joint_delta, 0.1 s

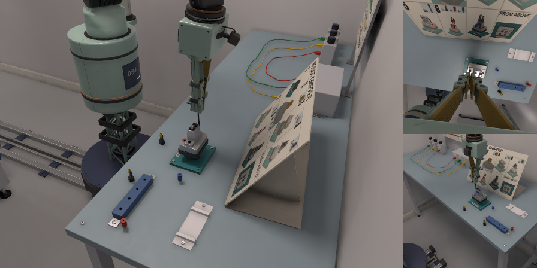R joints 31 34 107 -3 42 149, 633 -379 175, -7 0 -100, 3 -100 -1, 3. Torso joints 159. Camera 928 -1038 629, -31 73 -61, 91 41 2

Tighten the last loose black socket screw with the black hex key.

R505502498511500697497
